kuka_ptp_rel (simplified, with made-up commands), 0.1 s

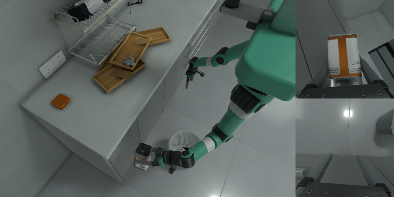R joints 7 31 24 0 -55 -7, 357 -245 435, 0 0 -100, 0 100 0, 80. L joints 69 -5 107 -128 59 99, 298 507 698, 86 32 -40, -17 92 36, 73. Torso joints 85. Base. Camera 77 720 1672, 33 -45 -83, -83 -55 -3

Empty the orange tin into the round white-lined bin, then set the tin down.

L: PTP_REL {A1 0.52, A2 2.21, A3 3.39, A4 0.47, A5 5.83, A6 4.30}
L: GRIP(63.5)
